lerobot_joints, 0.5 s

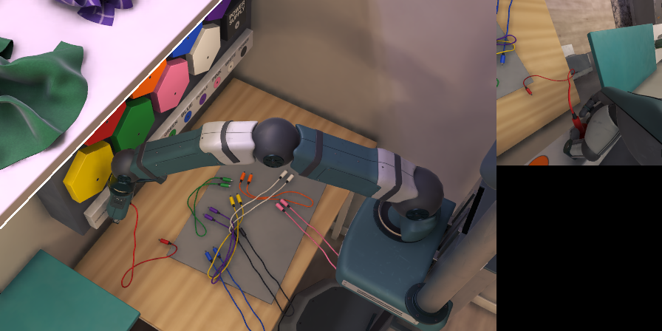R joints -24 61 59 40 -87, 716 260 301, 47 -45 -76, -10 83 -55, 16, tips 18 25 107, 18 67 108, 7 44 70. Torso joints 836. Base. Camera 95 682 1493, 27 -48 -83, -86 -51 1
{"j1.pos": -24.2, "j2.pos": 60.8, "j3.pos": 59.3, "j4.pos": 39.7, "j5.pos": -86.5, "grip.pos": 16, "thumb_x.pos": 18.2, "thumb_y.pos": 25.1, "thumb_z.pos": 106.7, "index_x.pos": 17.6, "index_y.pos": 67.5, "index_z.pos": 107.9, "middle_x.pos": 6.6, "middle_y.pos": 44.3, "middle_z.pos": 70.2, "t1.pos": 836.2, "forward.pos": 0.0, "left.pos": 0.0, "turn_left.pos": 0.0}

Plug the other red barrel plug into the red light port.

{"j1.pos": -25.1, "j2.pos": 58.7, "j3.pos": 61.0, "j4.pos": 40.1, "j5.pos": -85.6, "grip.pos": 22, "thumb_x.pos": 16.7, "thumb_y.pos": 22.1, "thumb_z.pos": 106.6, "index_x.pos": 16.7, "index_y.pos": 71.1, "index_z.pos": 107.9, "middle_x.pos": 6.6, "middle_y.pos": 43.9, "middle_z.pos": 73.4, "t1.pos": 836.2, "forward.pos": 0.0, "left.pos": 0.0, "turn_left.pos": 0.0}
